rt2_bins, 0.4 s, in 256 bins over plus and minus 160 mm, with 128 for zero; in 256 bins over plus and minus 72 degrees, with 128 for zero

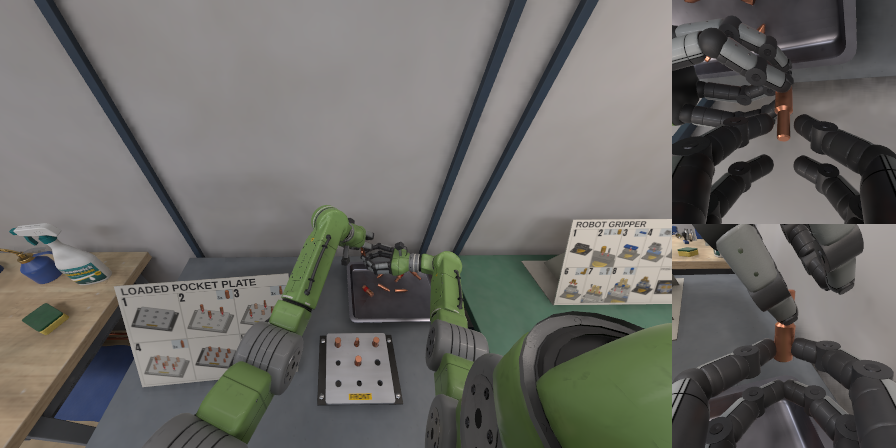R 599 -268 110, 56 78 -26, 82 -56 9, 8, tips 18 -12 146, 18 13 146, -18 5 145, -18 -5 145. L 620 -254 170, 33 -51 -79, 57 78 -27, 15, tips 18 15 147, 18 -16 147, -18 -16 146, -18 16 146. Base. Camera 115 -25 773, 70 -19 -69, -27 -96 0

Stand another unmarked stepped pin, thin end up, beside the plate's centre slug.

0 128 128 128 128 128 128 255 128 128 128 127 128 127 128 128 128 128 128 128 128 127 126 128 128 128 255 128 124 128 128 132 128 128 132 128 128 126 128 128 128 128
